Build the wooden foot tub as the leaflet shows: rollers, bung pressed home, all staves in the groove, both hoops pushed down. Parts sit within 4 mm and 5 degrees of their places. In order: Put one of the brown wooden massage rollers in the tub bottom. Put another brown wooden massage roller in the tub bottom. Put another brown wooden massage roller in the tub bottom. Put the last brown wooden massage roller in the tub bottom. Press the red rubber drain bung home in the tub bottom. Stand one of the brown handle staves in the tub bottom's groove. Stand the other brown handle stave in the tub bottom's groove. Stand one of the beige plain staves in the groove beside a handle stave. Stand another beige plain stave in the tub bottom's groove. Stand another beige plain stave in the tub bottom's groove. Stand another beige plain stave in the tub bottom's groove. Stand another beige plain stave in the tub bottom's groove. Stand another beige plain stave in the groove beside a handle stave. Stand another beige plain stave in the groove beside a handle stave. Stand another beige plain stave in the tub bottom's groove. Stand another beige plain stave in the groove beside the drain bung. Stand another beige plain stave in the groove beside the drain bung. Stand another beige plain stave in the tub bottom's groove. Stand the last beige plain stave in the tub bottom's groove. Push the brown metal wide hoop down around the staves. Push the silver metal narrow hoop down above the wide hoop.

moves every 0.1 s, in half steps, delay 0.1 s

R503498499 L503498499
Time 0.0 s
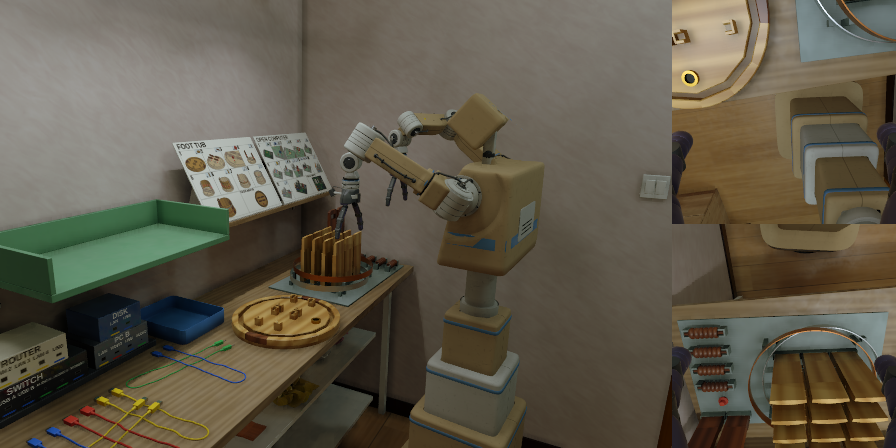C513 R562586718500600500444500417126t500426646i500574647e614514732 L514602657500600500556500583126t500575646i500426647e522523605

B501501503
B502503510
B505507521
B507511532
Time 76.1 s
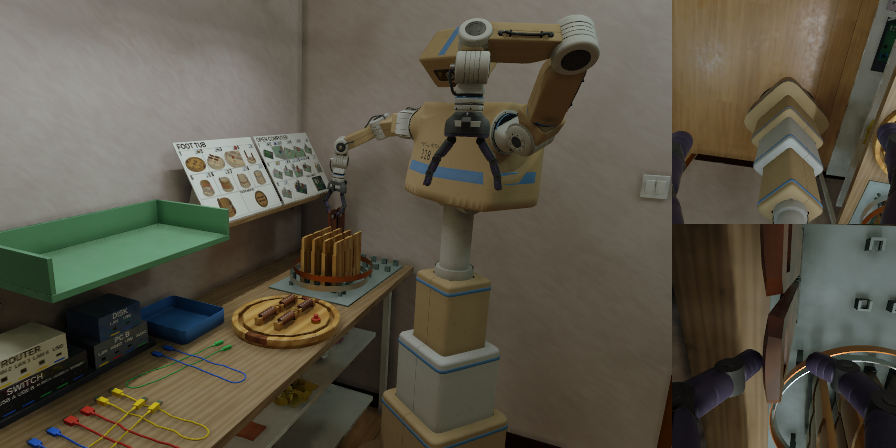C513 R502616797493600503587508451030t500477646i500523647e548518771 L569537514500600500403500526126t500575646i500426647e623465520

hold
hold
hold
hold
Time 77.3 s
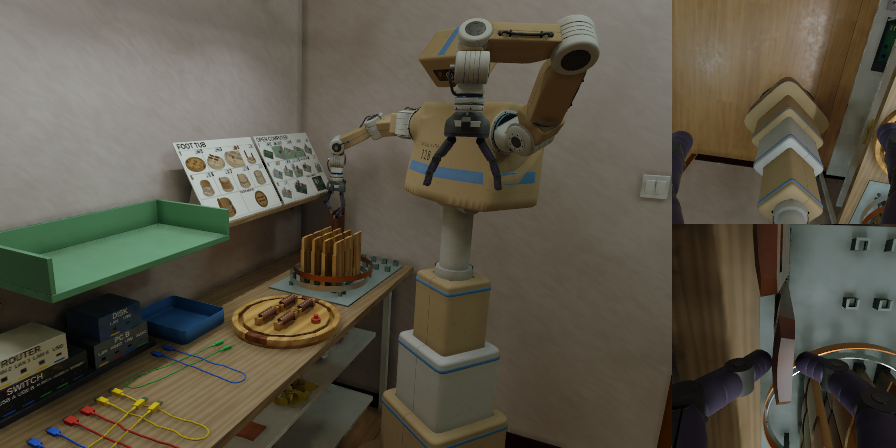C513 R502616797496600502587505450014t500484646i500515647e546518771 L569537514500600500403500526126t500575646i500426647e623465520

Rt500505500i500495500
Rt500506497i500491496
Rt500518491i500474486
Rt500528483i500460472
Rt500531480i500457468
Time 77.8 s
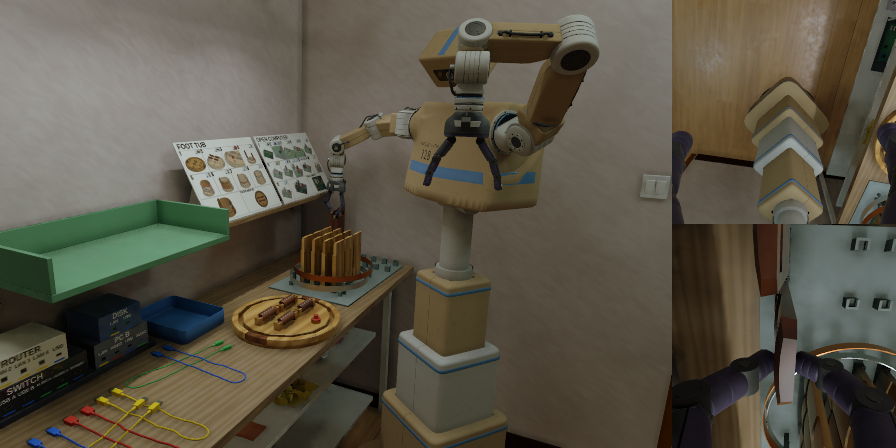C513 R502616797496600502587505450008t500487646i500512646e546518771 L569537514500600500403500526126t500575646i500426647e623465520

R503478495
R504446491t500530482
R504422472
R501412446500498500500
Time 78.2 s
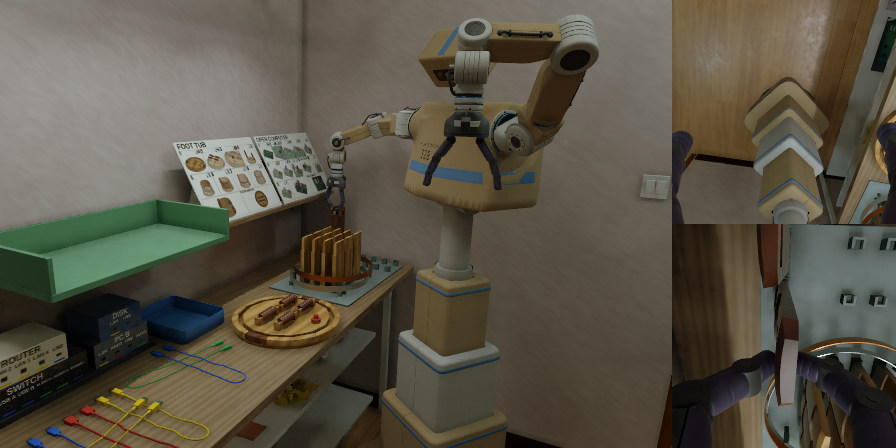C513 R502607794495600502587505450007t500488645i500512646e551516772 L569537514500600500403500526126t500575646i500426647e623465520

R488422423500496500500e512468503 Le496500500
R464438404500492500500e479460496 Le496500500
R441464391499490497500e447476487
R425484390497488498500
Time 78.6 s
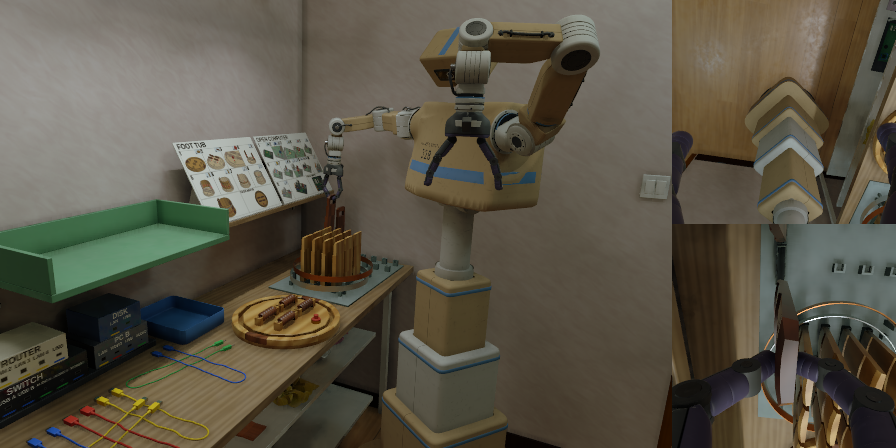C513 R497595779495600503589506454007t500488645i500512646e552511772 L569537514500600500403500526126t500575646i500426647e623465520

R418494391498486499500
R418496391498484499500
R431496404498488499500
R447496423500492500500
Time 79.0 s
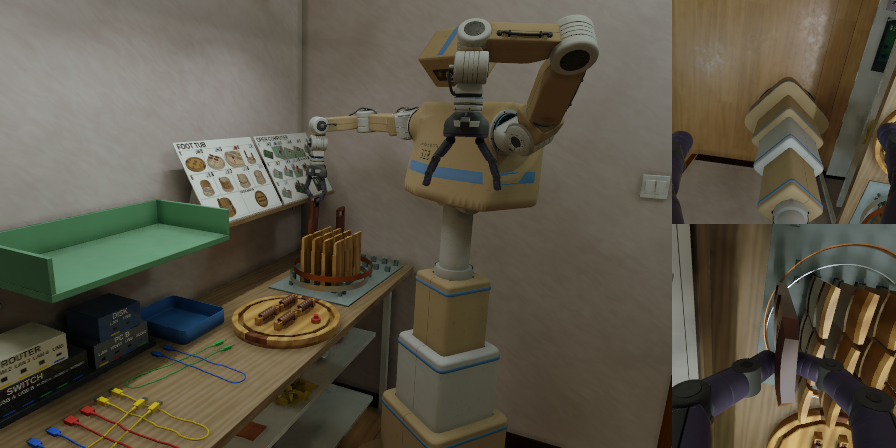C513 R478595754496600501593504463007t500488645i500512646e530514764 L569537514500600500403500526126t500575646i500426647e623465519

R459494438499494502500
R465494444499496502500
R458494425500500500500
R450496399500508500500e426484431 Le494500501
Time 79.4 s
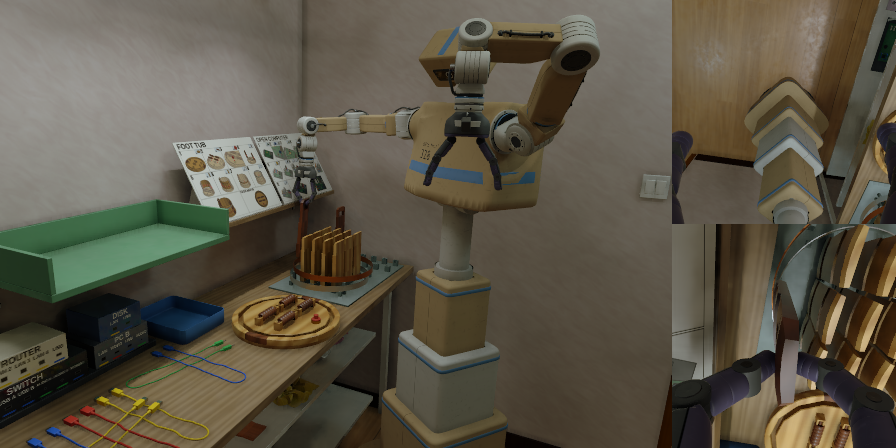C513 R468594740496600501594504466007t500488645i500512646e519514756 L569536514500600500403500526126t500575646i500426647e623465519

R452496379500522500500e426476419 Le494500501
R464496370500534500500e433470412 Le493500500
R484496369498550499500e444470417
R504496367497568498500e454468416
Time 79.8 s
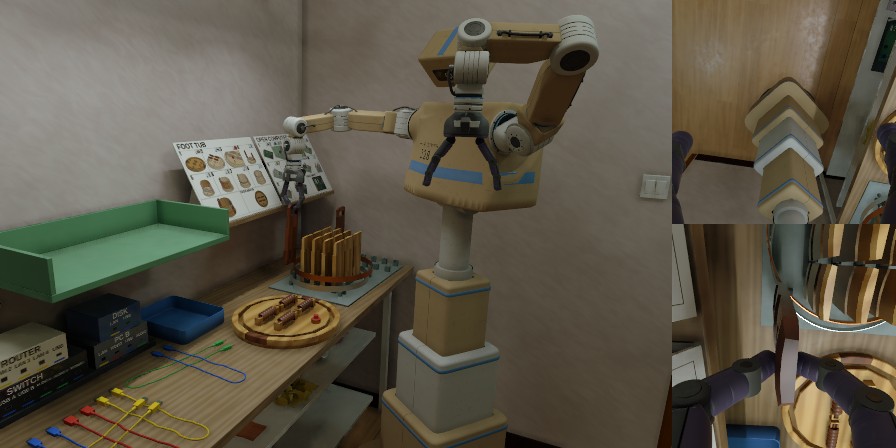C513 R460595714497600502583503445007t500488645i500512646e505509739 L569537513500600500403500526126t500575646i500426647e623465519

R524498378497580498500e465478428
R539498392497584498500e476488442
R545498400496586500500e481496452
R549500408496588500500e484496454
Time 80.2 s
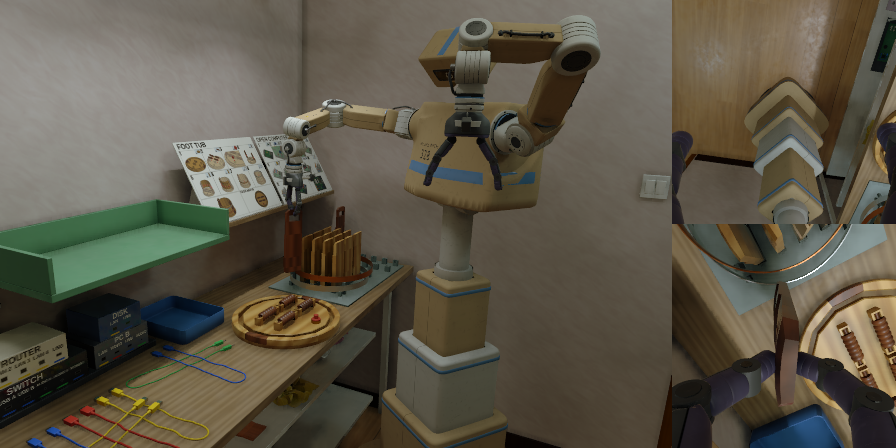C513 R466595690499600501539501408007t500488645i500512646e500505727 L569537513500600500403500526126t500575646i500426647e623465519

R552500408494590498500e485500453
R553500410494590498500e487494446
R548506417496582500500
R542518427496570500500
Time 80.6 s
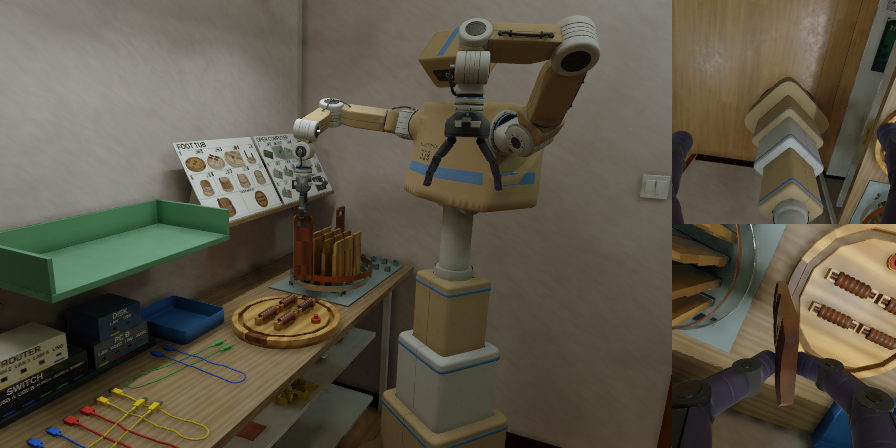C513 R476596671499600499478499403007t500488645i500512646e497505717 L569537513500600500403500526126t500575646i500426647e623465520

R530538450496550500500
R518556476497528501500
R509550494
R503524502
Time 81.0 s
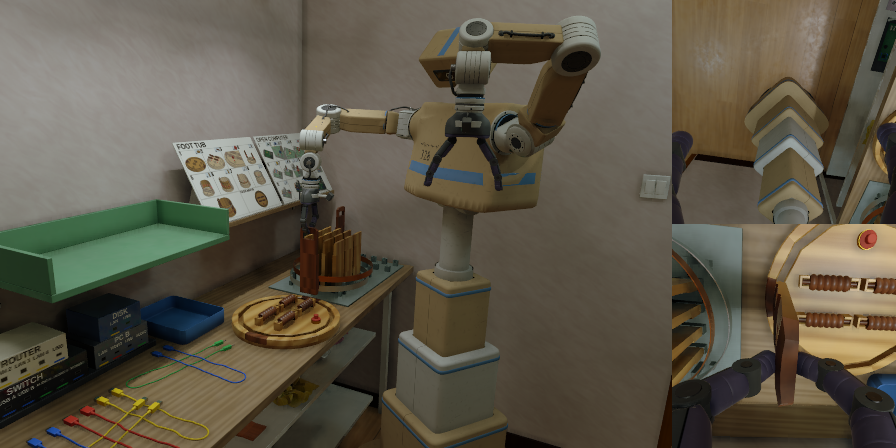C513 R480606664499600498455498411007t500488645i500512646e495512711 L569537513500600500403500526126t500575646i500426647e623465520

hold
hold
hold
R502496501
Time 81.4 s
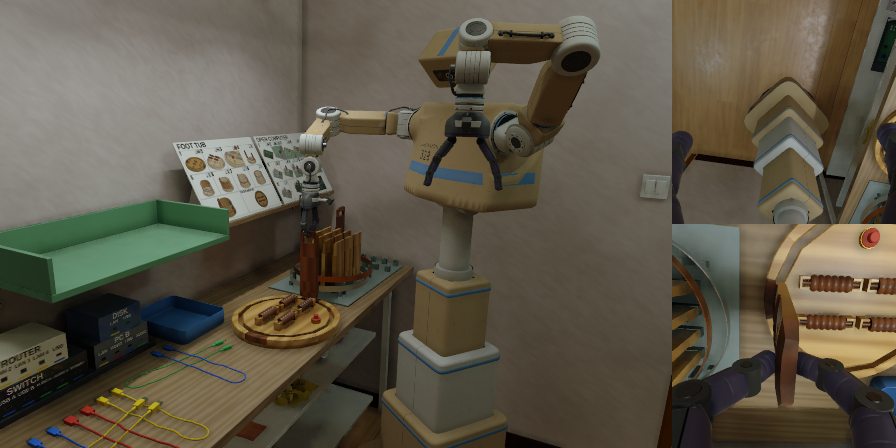C513 R480607664498600498455497411007t500488645i500512646e495512711 L569537513500600500403500526126t500575646i500426647e623465520

hold
R501496503
R502496504
hold
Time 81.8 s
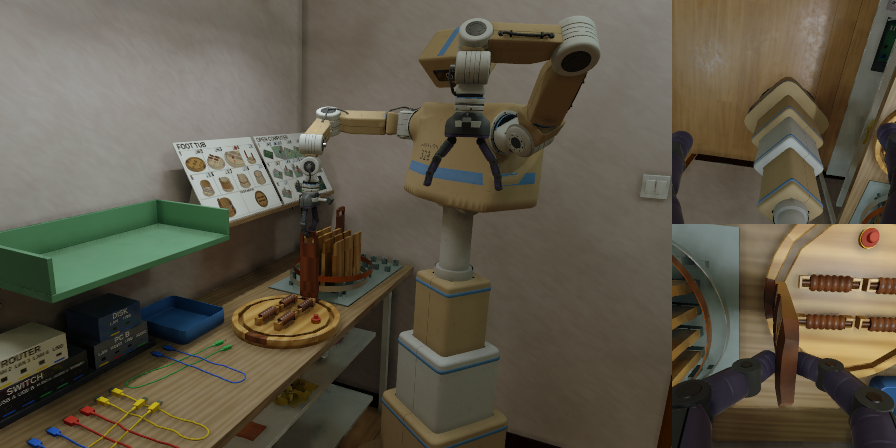C513 R480607664498600497455497411007t500488645i500512646e495512711 L569537513500600500403500526126t500575646i500426647e623465520

hold
hold
R502504504499500497500
R501510506499498497500
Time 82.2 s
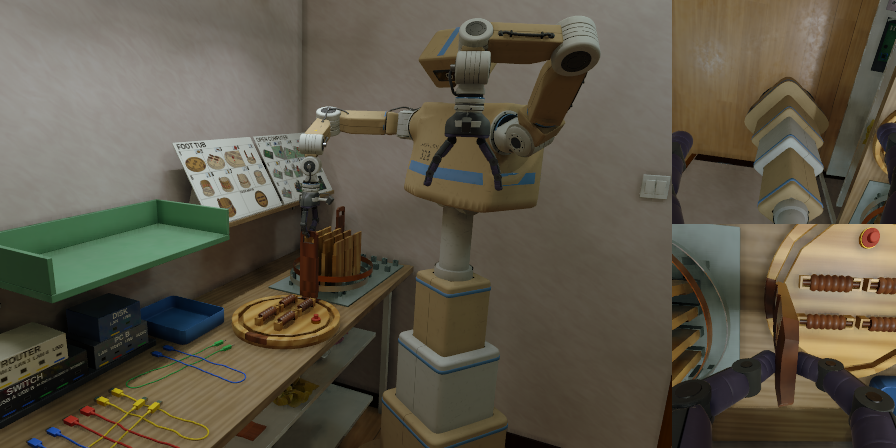C513 R480607664499600497455497411007t500488645i500512646e495513712 L569537513500600500403500526126t500575646i500426647e623465520

R501514506
R501516503
R502520501
R504522500
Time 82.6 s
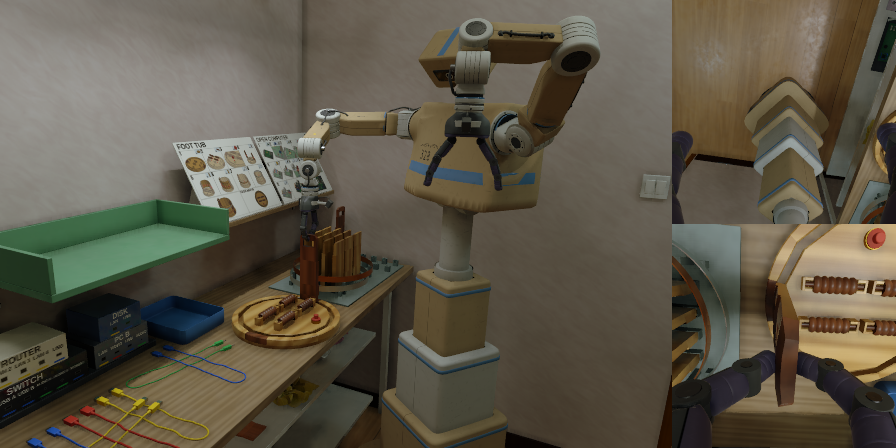C513 R480611665500600497456497410007t500488645i500512646e495514711 L569537513500600500403500526126t500575646i500426647e623465520

R503520502
R502512501
R502504501
hold
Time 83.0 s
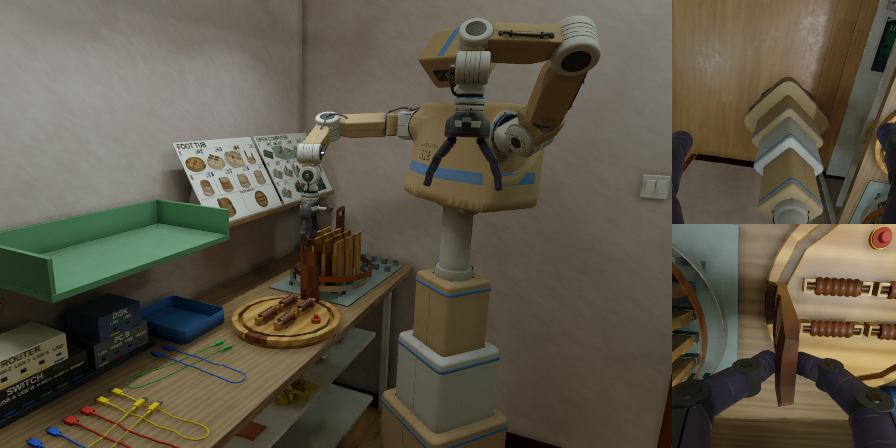C513 R480615664500600497456498410007t500488645i500512646e495517710 L569537513500600500403500526126t500575646i500426647e623465520

hold
R503498502t500523488i500465478
Rt500508497i500487495
Rt500499500i500501500
R502498501t500497500i500503500
Rt500496500i500504500
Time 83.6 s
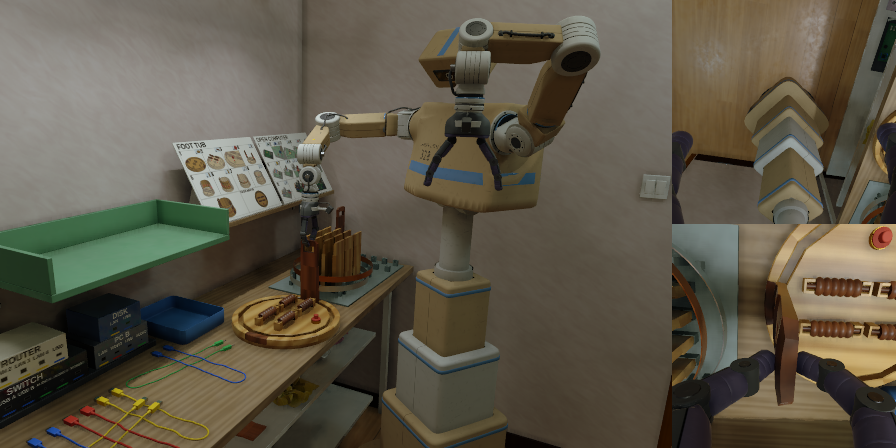C513 R480615664500600497456497410012t500486645i500514646e495517710 L569537513500600500403500526126t500575646i500426647e623465520

Rt500490500i500509500
Rt500492500
hold
hold
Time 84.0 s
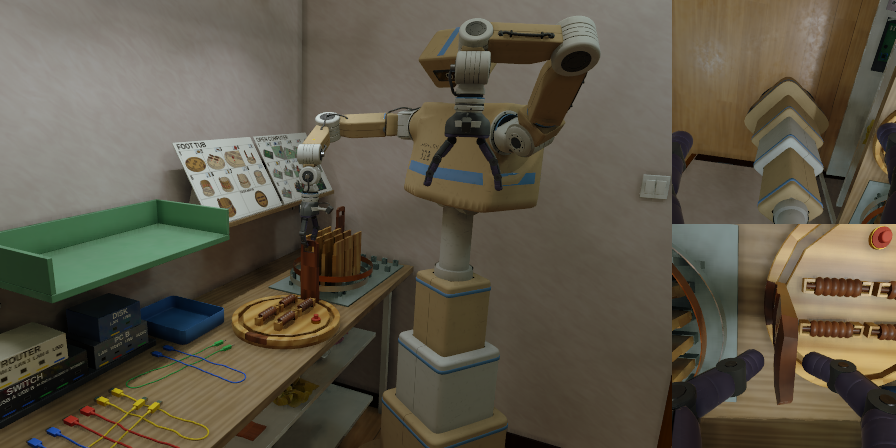C513 R480615664500600497456497410029t500477645i500522646e495517710 L569537513500600500403500526126t500575646i500426647e623465520

hold
hold
Rt500500501
R502490504
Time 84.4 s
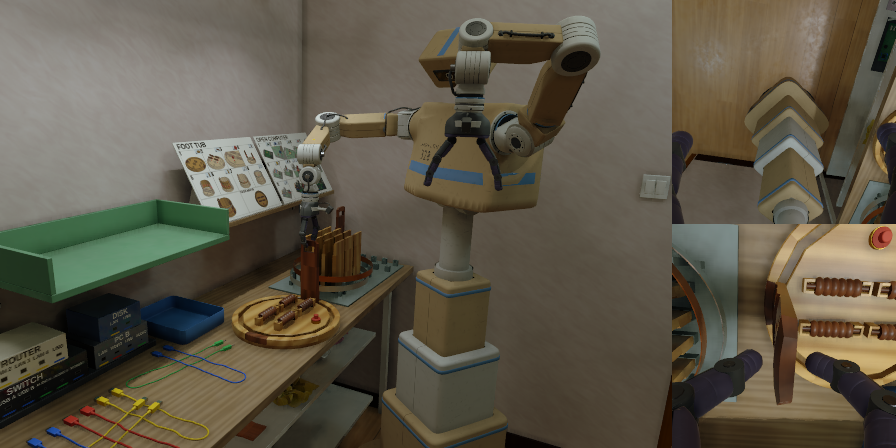C513 R480615664500600497456497410030t500476646i500523646e495517710 L569537513500600500403500526126t500575646i500426647e623465520

R502462504e499474502
R505438508e500460512
R509444527499508502500e504464534
R514466556497518501500
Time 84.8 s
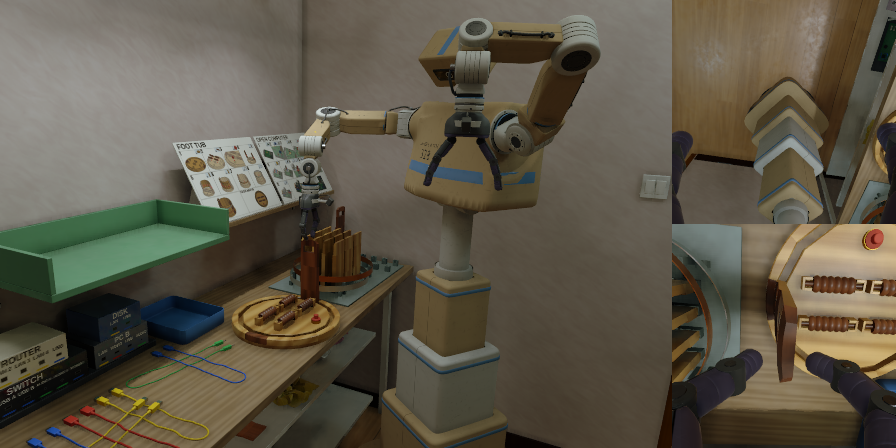C513 R480606667499600497454497411030t500477646i500523646e496511714 L569537513500600500403500526126t500575646i500426647e623465519

R520480591497530501500
R526490619496540502500
R531494636496546502500
R531494636496544502500
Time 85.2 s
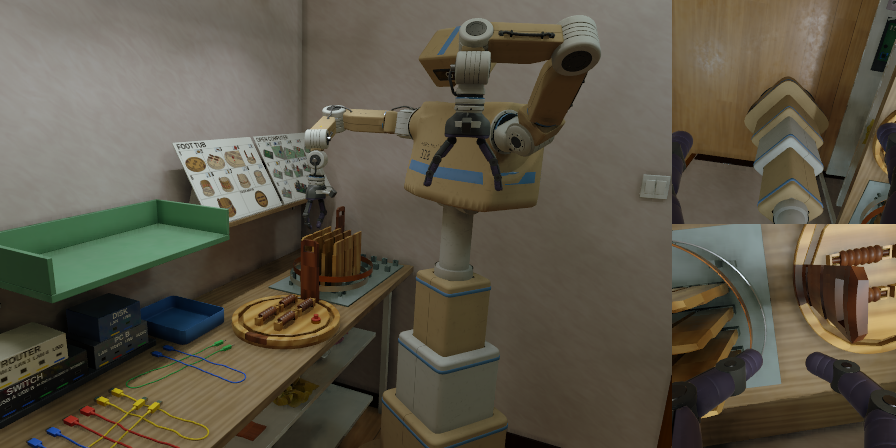C513 R485603689496600495432493427030t500477646i500523646e505511739 L569537513500600500403500526126t500575646i500426647e623465519

R531494634498544503500
R532496635497544505500
R533496633497544505500
R533496633500542504500
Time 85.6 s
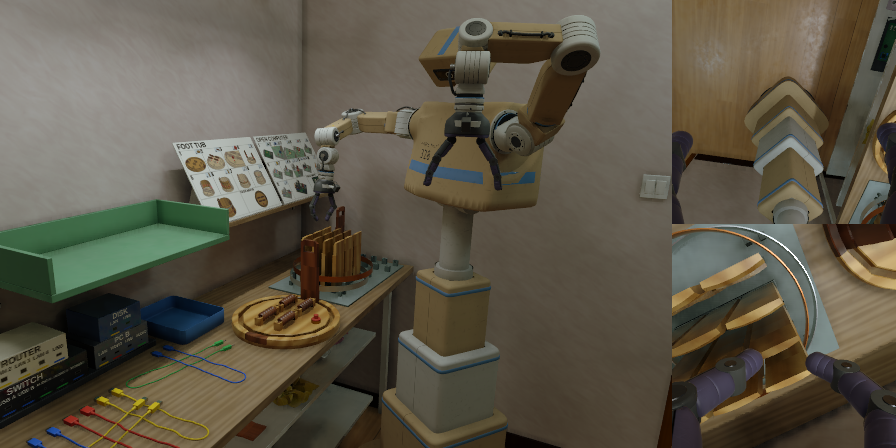C513 R491603717491599493413489452030t500477646i500523646e527514762 L569537514500600500403500526126t500575646i500426647e623465519

R532494632500542504500e615524557
R533496633500542504500e617522547
R533498630500542504500e604502534
R532496632501542506500e589484521
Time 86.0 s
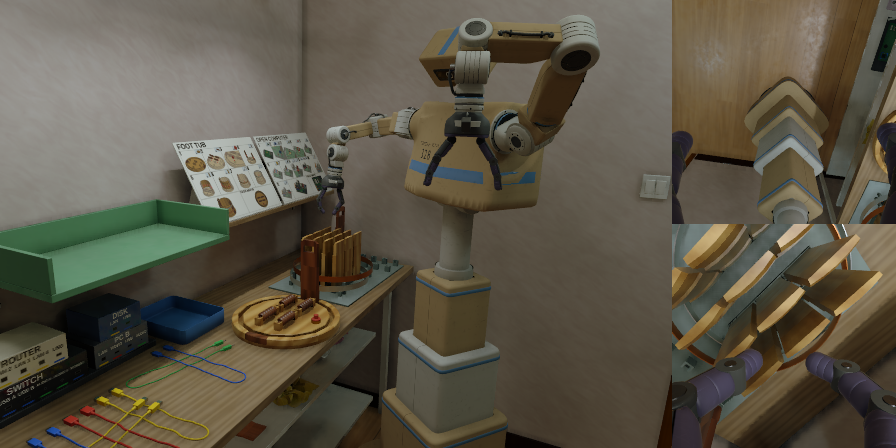C513 R498602745486599495403485480030t500477646i500523646e552518772 L569536514500600500403500526126t500575646i500426647e623465519

R532494635503542507500e584490513
R532494635503542507500e571498508
R533496633501542506500e554500504
R532496632501540506500e539500502
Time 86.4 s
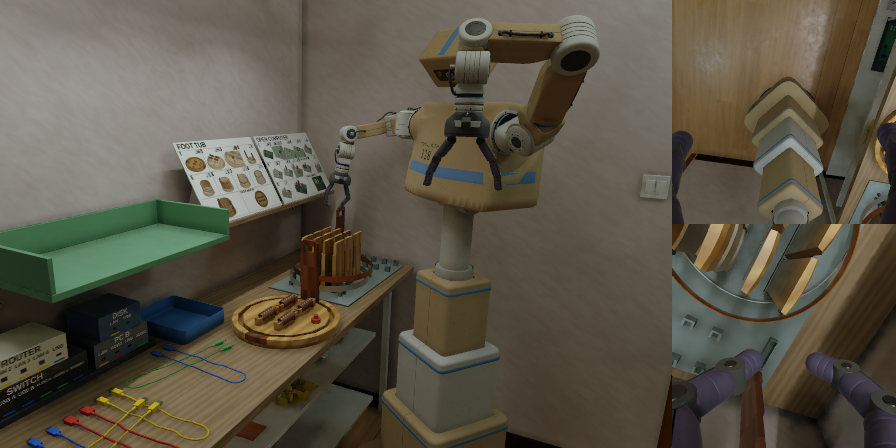C513 R503602770482598500402482506030t500477646i500523646e564516774 L569537514500600500403500526126t500575646i500426647e623465519

R532496632503540507500e528500501
R532496628504540505500e515502498
R532496625504538505500
R528500615504534505500
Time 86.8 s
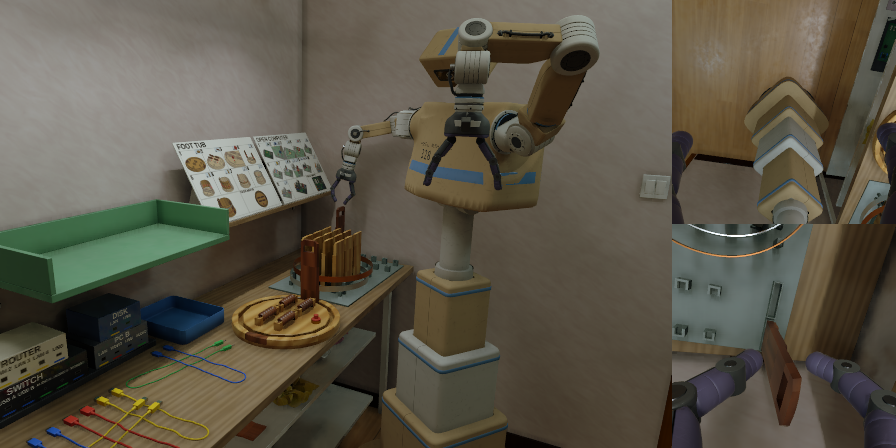C513 R510602801479598507409478537030t500477646i500523646e571516774 L569537514500600500403500526126t500575646i500426647e622465519

R516518586505526503500
R504532553504516500500
R498524522
hold
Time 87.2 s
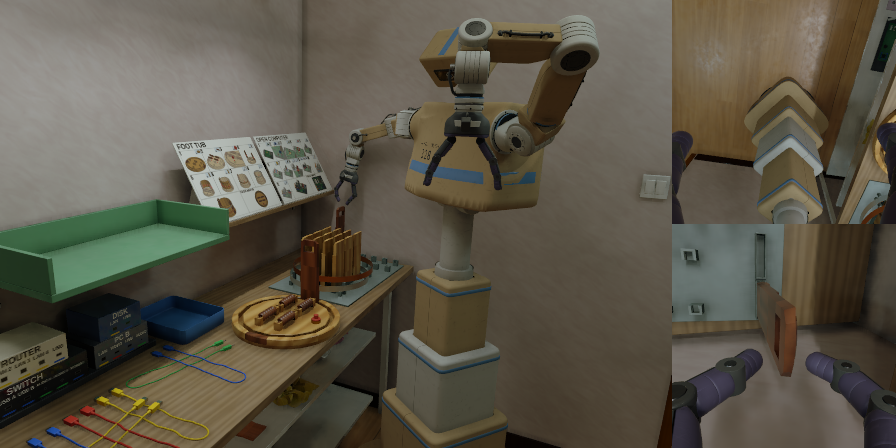C513 R512607814480597511415477548030t500477646i500523646e565518774 L569537514500600500403500526126t500575646i500426647e622465519

R501498498502500501500
hold
R503498499
R502506501
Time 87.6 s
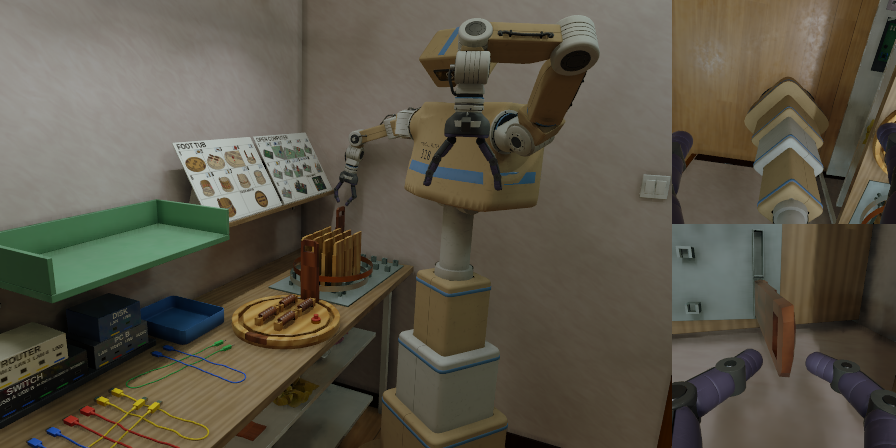C513 R512607814479597512415476548030t500477646i500523646e565518774 L569537514500600500403500526126t500575646i500426647e623465519

R499514502
R498522503
R498530503
R496530502
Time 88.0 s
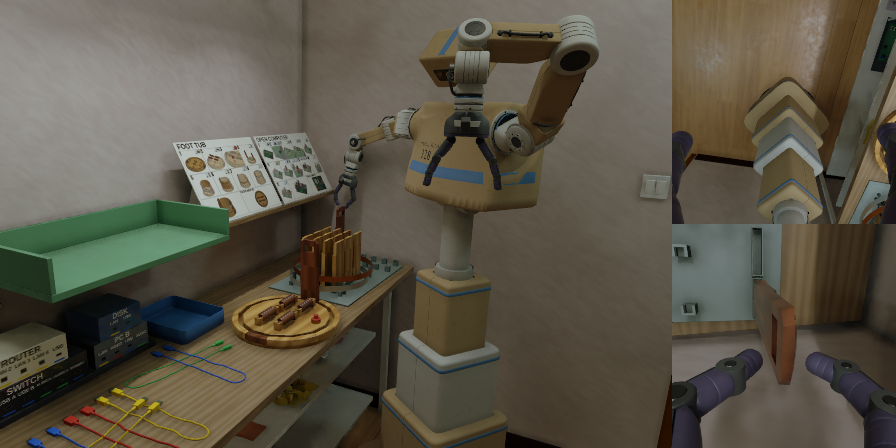C513 R511612815479597511415476548030t500477646i500523646e562521774 L569537514500600500403500526126t500575646i500426647e622465519

R497524501500500500500
R501512498495500492500
R506504494490500482500
R507496497488500478500
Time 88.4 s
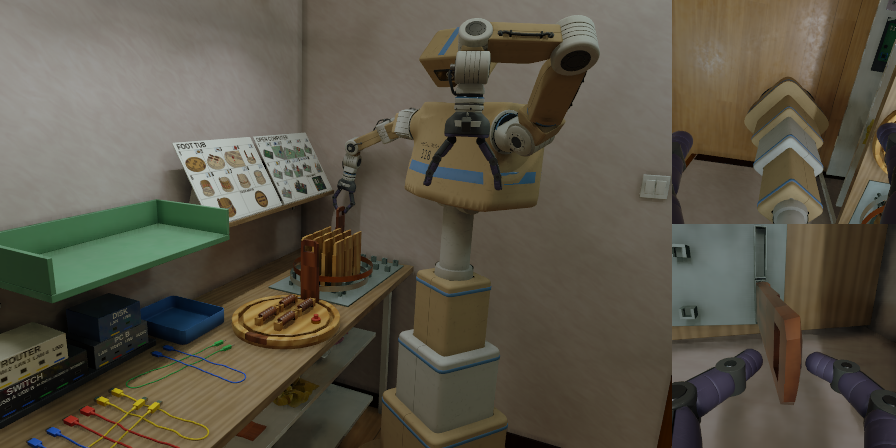C513 R511616815485599508414483548030t500477646i500523646e554522772 L569536514500600500403500526126t500575646i500426647e623465519

R504492500490500479500e414480478
R506494499493500486500e447478483
hold
hold
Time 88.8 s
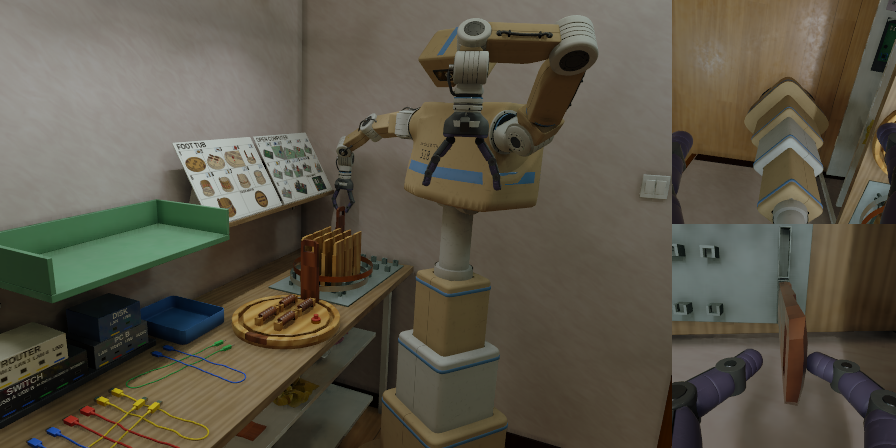C513 R512616815496600502413495549030t500477646i500523646e542519769 L569537514500600500403500526126t500575646i500426647e623465519

hold
R504496498
hold
Rt500506500i500495500
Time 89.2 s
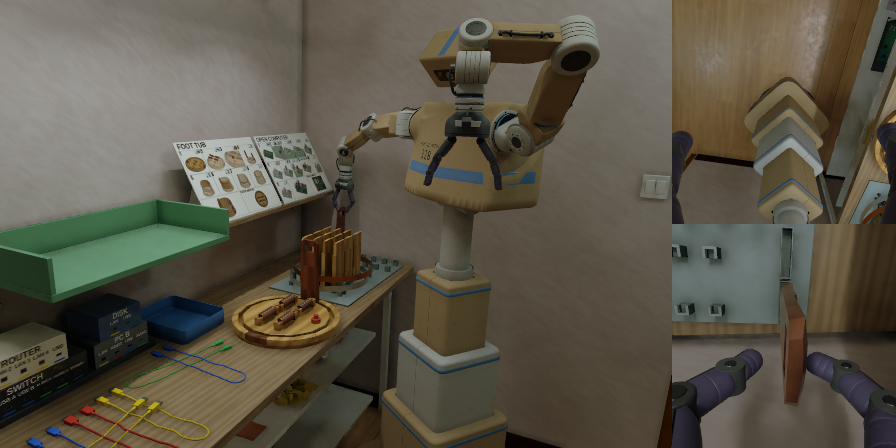C513 R512616815495600502413495549030t500477646i500523646e542519769 L569536514500600500403500526126t500575646i500426647e623465519

hold
Rt500506500i500495500
Rt500506500i500495500
Rt500506500i500495500
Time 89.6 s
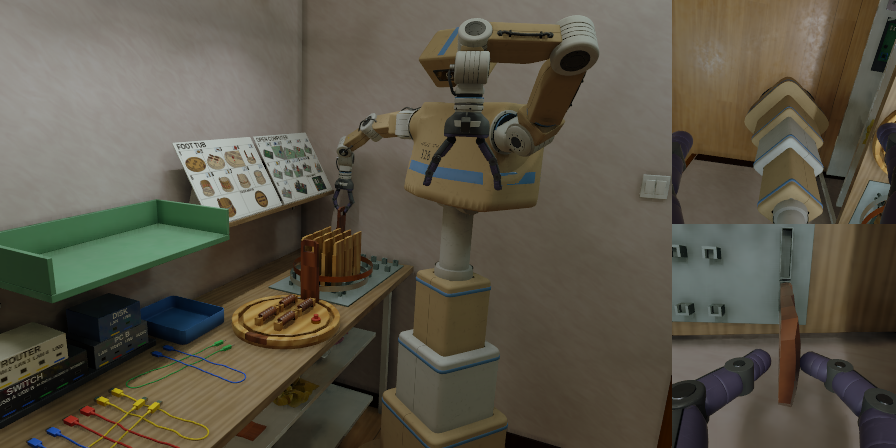C513 R512616815495600502413495549017t500484646i500518647e542519769 L569537514500600500403500526126t500575646i500426647e623465519

Rt500506500i500495500
Rt500506500i500495500
Rt500512494i500483492
Rt500523487i500466480
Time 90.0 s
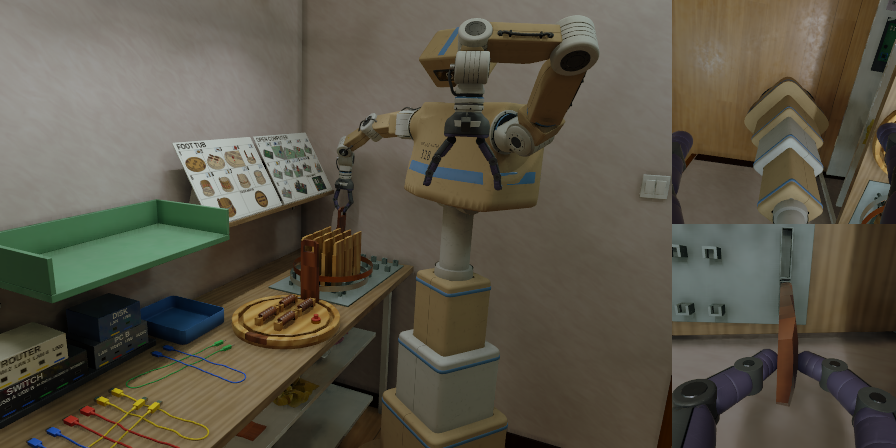C513 R512616815495600502413495549009t500489647i500515647e542519769 L569537514500600500403500526126t500575646i500426647e623465519

Rt500531479i500455467
R505480496t500530480i500456469
R508450491t500530480i500456468
R517436473500502500500
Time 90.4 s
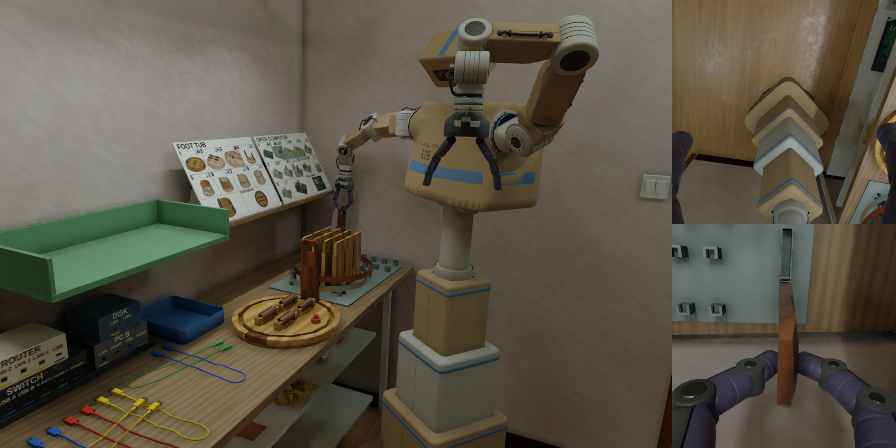C513 R512612814495600502413495549007t500491645i500514646e545518770 L569537514500600500403500526126t500575646i500426647e623465519

R531444448499500497500
R519444429
R487436416e536458507 Le496500500
R457438415497500498500e491448496
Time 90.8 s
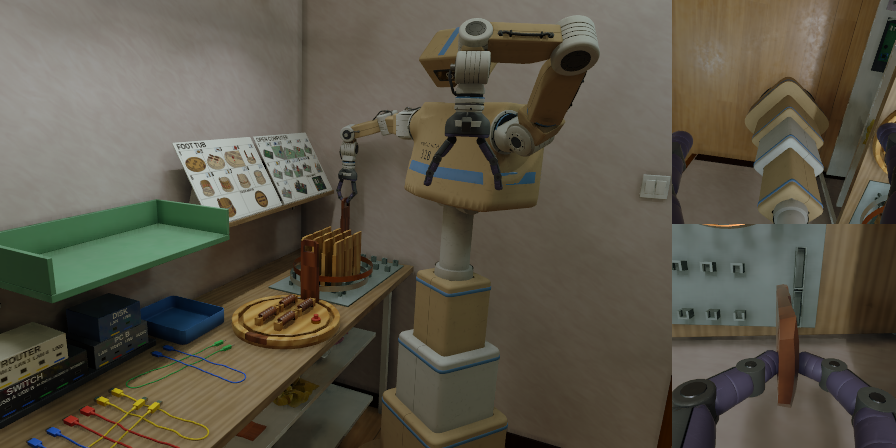C513 R514600802496600503413495549007t500491645i500514646e559512774 L570536514500600500403500526126t500575646i500426647e623465519

R440444419e465454492
R448462443497500498500e459472490
R475480472
hold
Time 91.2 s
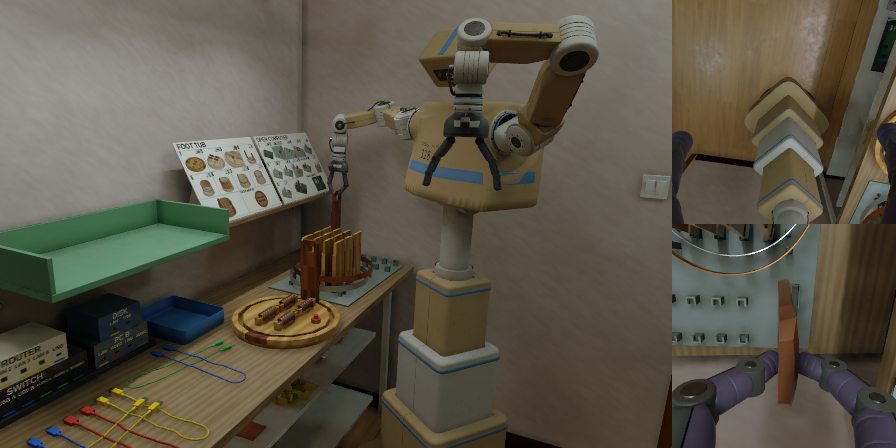C513 R504593790498600502413498549007t500491645i500514646e553505772 L568537514500600500403500526126t500575646i500426647e622465519

hold
R506496499
B502501501
B509506504
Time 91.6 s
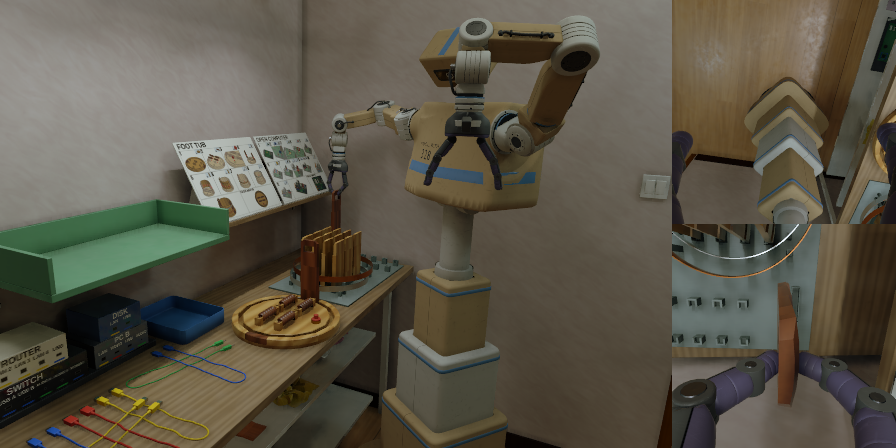C513 R504592790498600501413497549007t500491645i500514646e553505772 L569536514500600500403500526126t500575646i500426647e623465519

B518512509
B526518513
B534524517
B540528520
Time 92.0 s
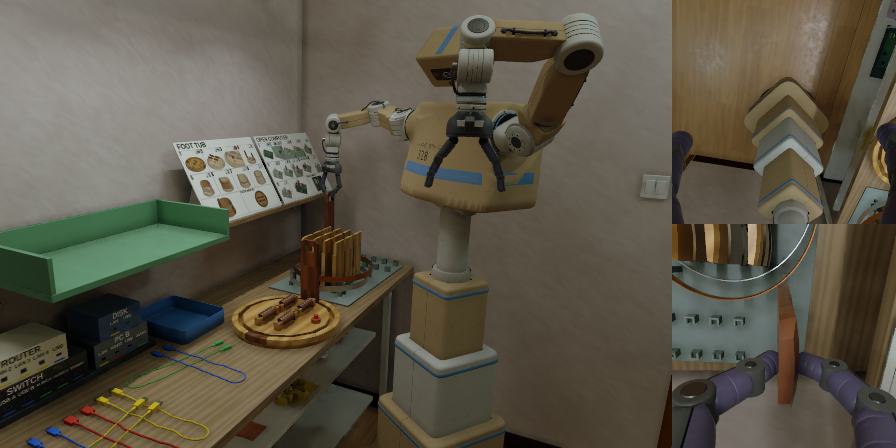C513 R493592776497600501411497546007t500491645i500514646e543505760 L568536502500600500402500522126t500575646i500426647e621466509

B543530522
B544531522
B543530521
B539527520
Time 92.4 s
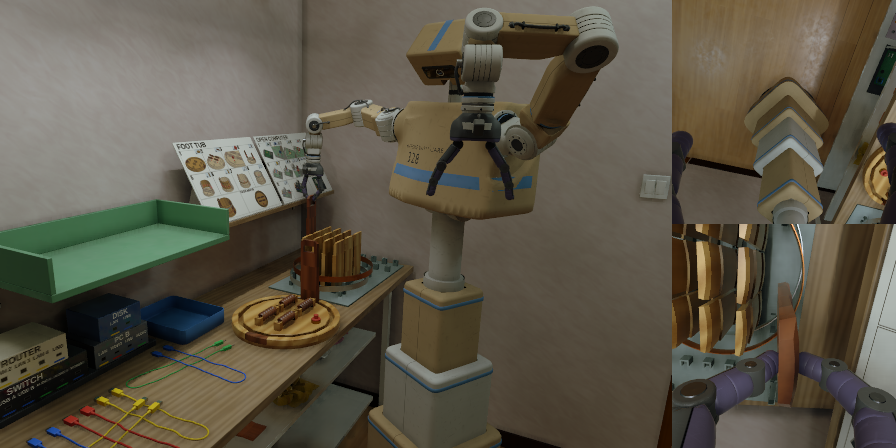C513 R476592752498600501409498541007t500491645i500514646e529505742 L565537483500600500401500517126t500575646i500426647e619465496

B532522516
B525517513
B516511508
hold
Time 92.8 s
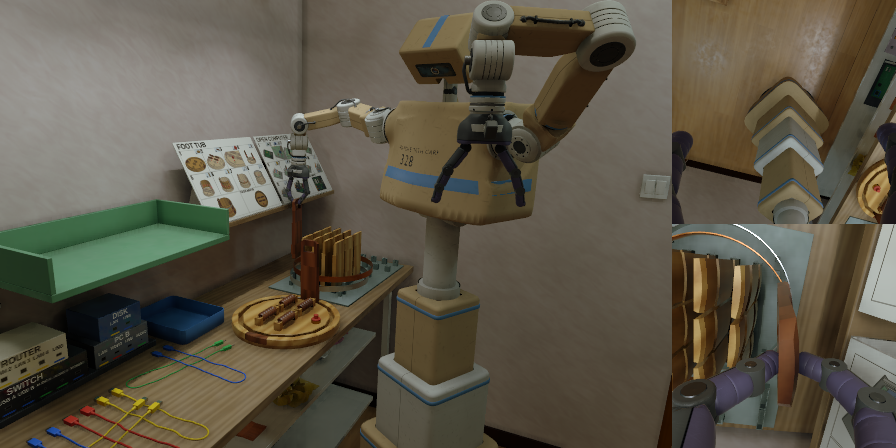C513 R464592733498600501407497537007t500491645i500514646e516505724 L565537468500600500401500512126t500575646i500426647e618465482

hold
hold
hold
hold
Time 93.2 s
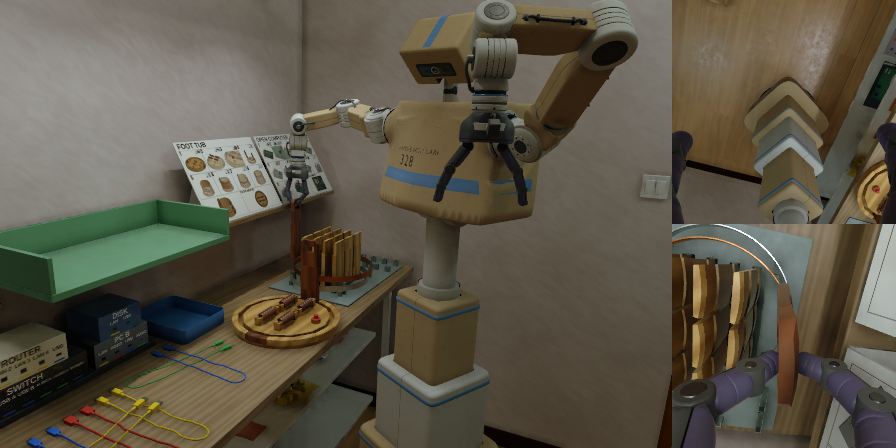C513 R463593733497600501407497536007t500491645i500514646e515505722 L565536469500600500401500512126t500575646i500426647e618465481

hold
hold
hold
Rt500529482i500455467
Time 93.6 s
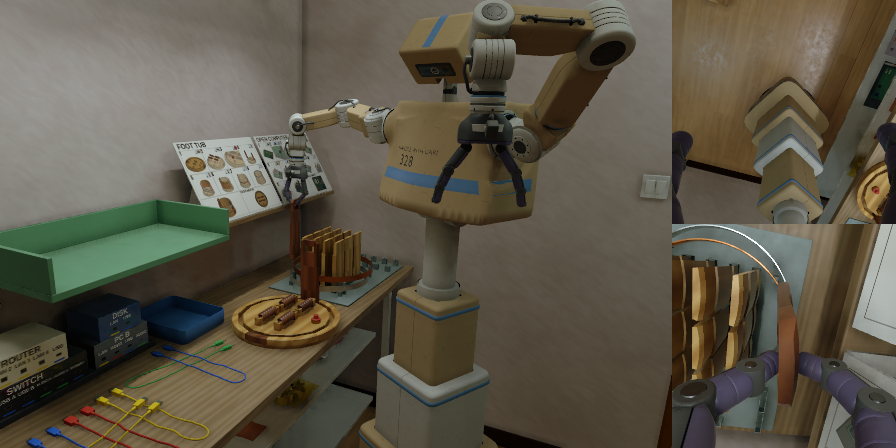C513 R463592732498600501407497536007t500491645i500514646e514505722 L565537468500600500401500512126t500575646i500426647e617465481

hold
hold
R498498485500488500500
R491502466500474500500e489494495
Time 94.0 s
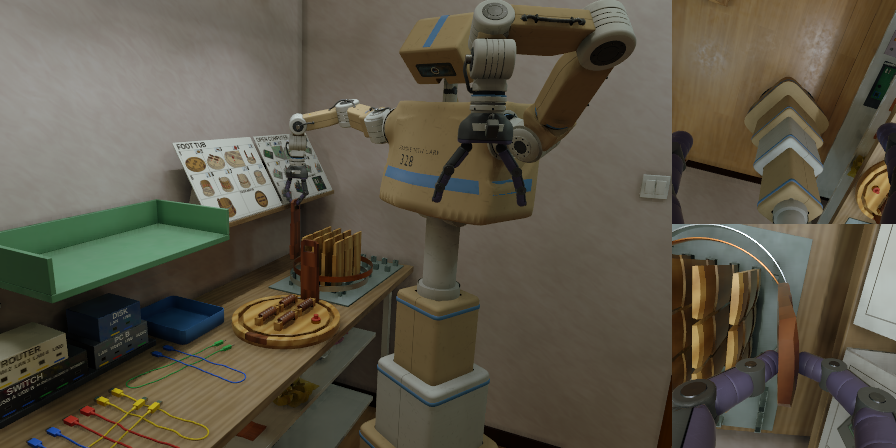C513 R463593732498600501406498534007t500491645i500514646e514505722 L565536468500600500401500512126t500575646i500426647e617465481

R481510440502452501500e479496491
R476516418501432503500e470504488
R469518400499420502500
R468516391499416502500
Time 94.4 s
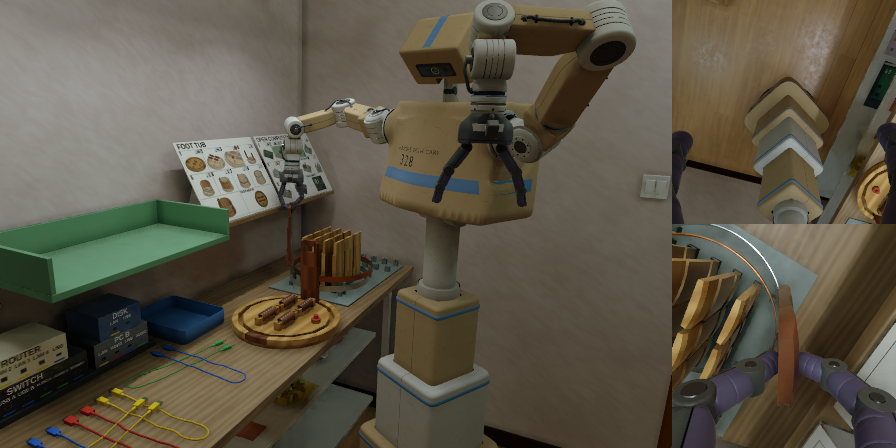C513 R457596716497600500401497490007t500491645i500514646e509505720 L565537468500600500401500512126t500575646i500426647e617465481

R467518381499414502500
R470516376499416502500
R478510372499428502500
R486504365499440502500
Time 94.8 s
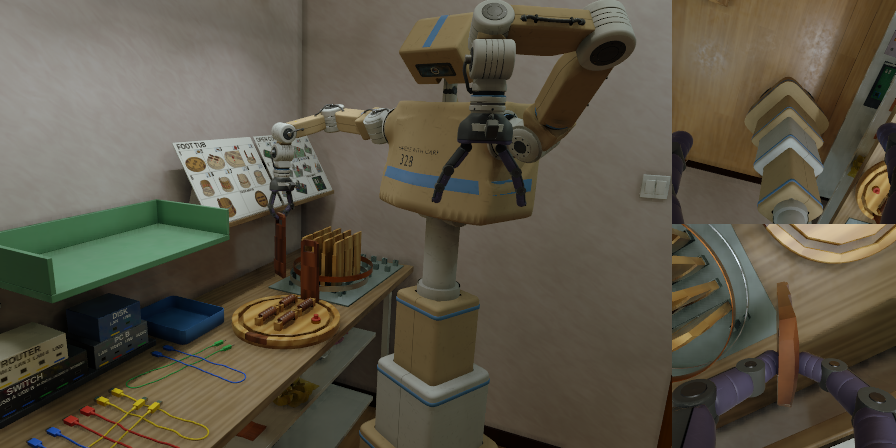C513 R450600690497600497423496436007t500491645i500514646e497512714 L565537468500600500401500512126t500575646i500426647e617465481

R497496367500462500500
R505490366500480500500
R508488365498492499500e432522432
R505488370498494499500e429504421
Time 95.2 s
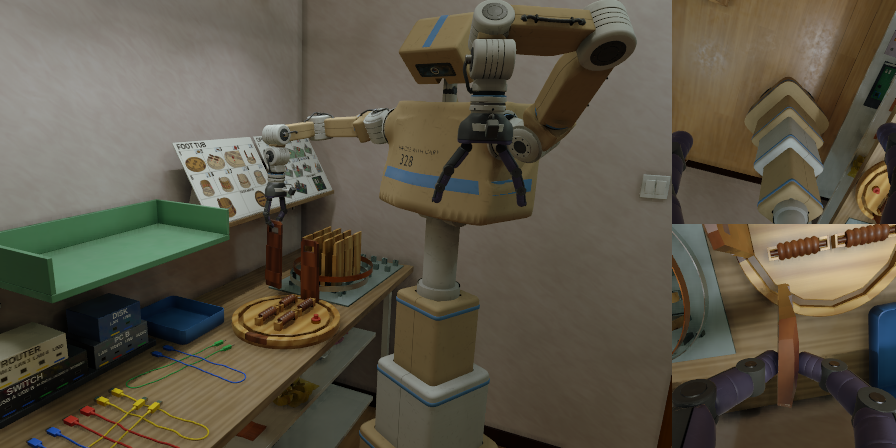C513 R450600666497600497437496423007t500491645i500514646e488518706 L565537468500600500401500512126t500575646i500426647e618465481

R498486373500490500500e430490410
R498490373501488498500e433482397
R497490367500488500500e440470386 Le497500501
R495488364500488500500e448460374 Le497500501
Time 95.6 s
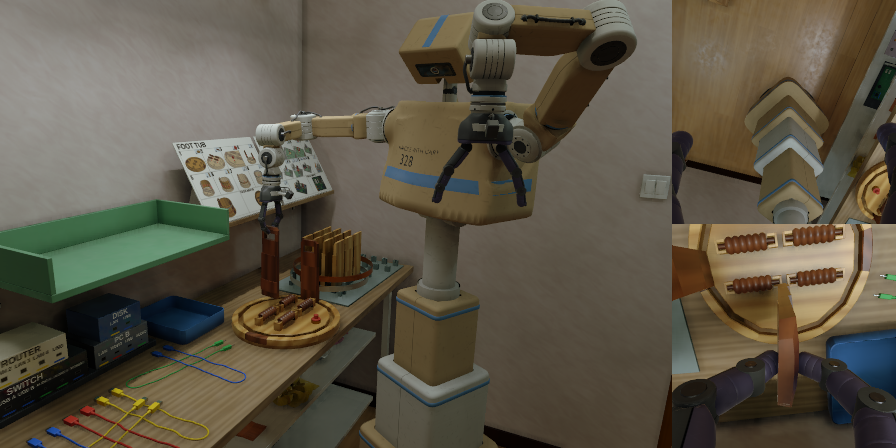C513 R449598638499600497443497418007t500491645i500514646e474517689 L565537468500600500401500512126t500575646i500426647e618465481

R495488366500486500500e463454369
R492488364500486500500e475456358
R493496377499488502500e489480369
R495510400499490502500e499500390
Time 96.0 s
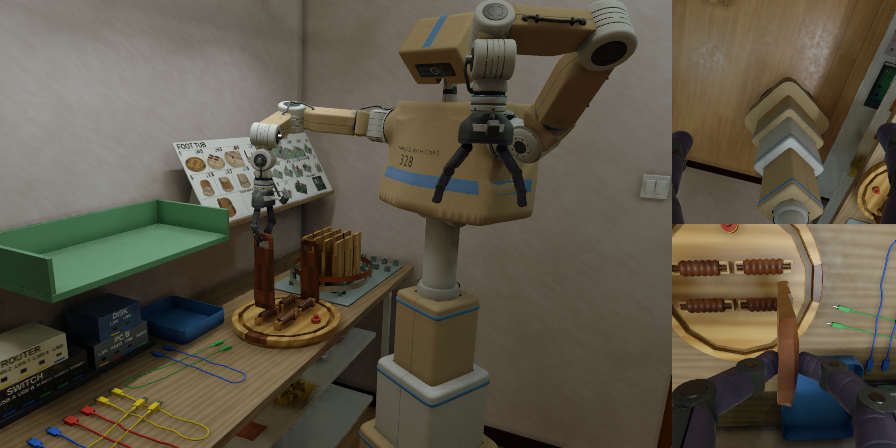C513 R447596610499600498450498413007t500491645i500514646e466508661 L565536468500600500401500512126t500575646i500426647e618465481

R500532433497492501500e504524424
R502552468497496501500 Le493500500
R501552491
R500526500
